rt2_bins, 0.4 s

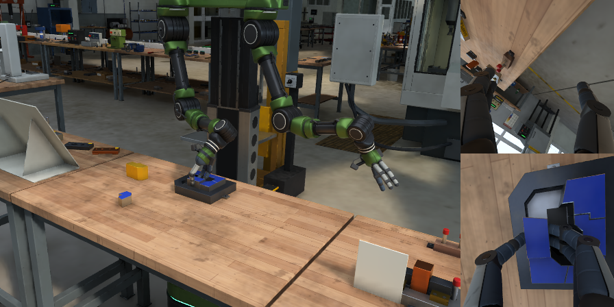R 409 114 955, 4 -34 -94, -99 14 -9, 30, tips 0 -23 145, 12 23 146, -12 24 146. L 246 825 1026, 19 62 -77, -83 -32 -46, 126, tips 0 75 145, 12 -74 147, -12 -74 147. Base. Camera 1803 992 1621, -84 -44 -32, -47 88 2

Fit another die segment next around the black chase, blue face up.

0 129 129 123 128 128 128 224 128 128 128 128 128 128 128 128 128 128 128 128 128 128 128 0 128 128 128 128 128 128 128 128 128 128 128 128
